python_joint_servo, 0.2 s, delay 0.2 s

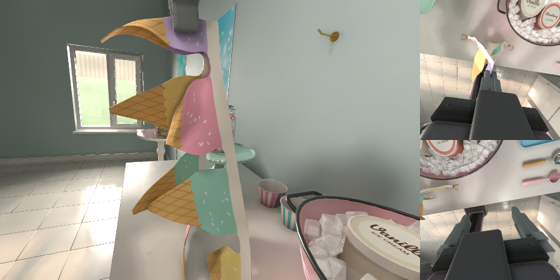R joints 24 18 8 111 0 43 -24, 388 -333 328, 0 0 -100, 0 -100 0, 94. L joints -27 2 23 101 0 50 27, 384 23 390, 8 -4 -100, 0 -100 4, 3. Torso joints 886. Camera 331 -220 314, 35 90 -25, 94 -35 7
right.servo_j([0.412, 0.309, 0.145, 1.944, -0.001, 0.744, -0.411])
right.gripper.move(0.094)
left.servo_j([-0.471, 0.028, 0.394, 1.758, 0.002, 0.875, 0.470])
left.gripper.move(0.003)
torso.move(0.886)

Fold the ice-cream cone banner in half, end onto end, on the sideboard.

right.servo_j([0.412, 0.308, 0.146, 1.946, 0.000, 0.743, -0.412])
left.servo_j([-0.471, 0.027, 0.394, 1.759, 0.002, 0.874, 0.470])
